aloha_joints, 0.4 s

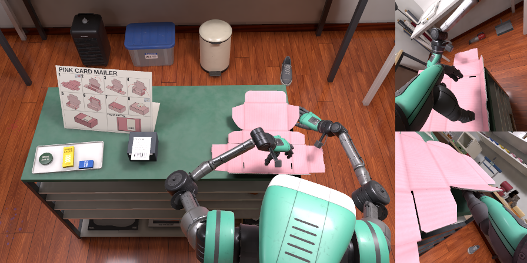R joints 64 24 -54 44 103 -41 -65, 707 -139 829, 27 24 -93, 58 73 35, 28, tips 56 104 74, 26 141 100, 4 153 102, -18 145 97, -39 122 85. L joints 64 30 -56 109 64 -77 4, 464 -17 956, 0 3 -100, -48 88 3, 81, tips 15 1 124, 24 -95 125, 7 -95 125, -10 -40 66, -22 -39 60. Torso joints 252. Base. Camera -267 216 2237, 55 6 -83, 8 -100 -2
[1.115, 0.522, -0.986, 1.894, 1.109, -1.340, 0.067, 0.85, 0.015, 0.001, 0.124, 0.024, -0.095, 0.125, 0.007, -0.095, 0.125, -0.010, -0.040, 0.066, -0.022, -0.039, 0.060, 1.114, 0.423, -0.941, 0.771, 1.800, -0.714, -1.135, 0.29, 0.056, 0.104, 0.074, 0.026, 0.141, 0.100, 0.004, 0.153, 0.102, -0.018, 0.145, 0.097, -0.039, 0.122, 0.085, 0.252, 0.000, 0.000, 0.000]

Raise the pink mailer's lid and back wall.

[1.147, 0.414, -1.008, 1.682, 1.276, -1.332, -0.313, 0.85, 0.015, 0.001, 0.124, 0.024, -0.095, 0.125, 0.007, -0.095, 0.125, -0.010, -0.040, 0.066, -0.021, -0.039, 0.060, 1.114, 0.423, -0.940, 0.771, 1.801, -0.715, -1.136, 0.30, 0.056, 0.104, 0.075, 0.027, 0.144, 0.096, 0.004, 0.153, 0.102, -0.018, 0.145, 0.097, -0.039, 0.122, 0.085, 0.252, 0.000, 0.000, 0.000]
